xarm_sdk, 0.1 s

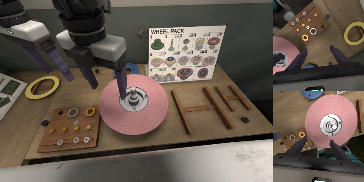R 342 66 227, -1 2 -100, -45 -90 -1, 96. L 438 258 225, -1 2 -100, 46 89 1, 96. Base. Head -5 54. Camera 143 -7 482, 58 -6 -81, -9 -100 0
right.set_servo_cartesian([341.7, 66.2, 227.4, -179.4, 1.0, -26.5])
right.set_gripper_position(639)
left.set_servo_cartesian([437.6, 258.2, 225.4, 179.3, -1.0, 152.6])
left.set_gripper_position(639)
base.move(0.0, 0.0, 0.0)
head.move(-5.4, 54.0)

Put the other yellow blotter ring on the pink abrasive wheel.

right.set_servo_cartesian([344.3, 34.0, 233.8, -179.4, 1.0, -26.5])
left.set_servo_cartesian([443.8, 287.0, 207.8, 179.4, -1.0, 146.8])
left.set_gripper_position(373)
head.move(-5.5, 54.1)
